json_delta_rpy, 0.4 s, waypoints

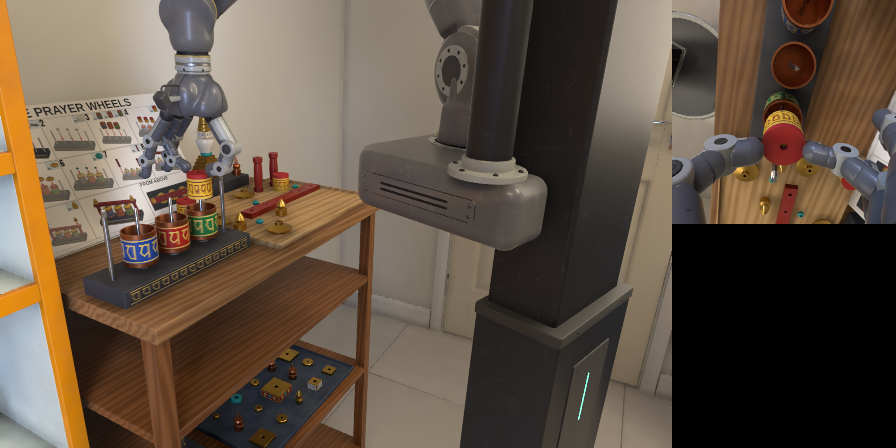R 466 263 166, 3 2 -100, 89 46 3, 35, tips 0 -31 158, 30 95 176, 0 28 160, -30 95 177. Base. Camera -381 669 396, 71 -62 -34, -65 -76 2

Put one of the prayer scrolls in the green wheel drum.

{"arm": {"position": {"x": -0.4, "y": 1.1, "z": -54.6}, "rotation": {"roll": 0.1, "pitch": -0.1, "yaw": 0.1}, "grip": 0.13, "thumb": {"thumb_x": 0.0, "thumb_y": 5.6, "thumb_z": -2.2}, "index": {"index_x": 0.0, "index_y": -0.3, "index_z": 0.1}, "middle": {"middle_x": 0.0, "middle_y": -9.0, "middle_z": -3.3}, "ring": {"ring_x": 0.0, "ring_y": -0.1, "ring_z": 0.1}}}
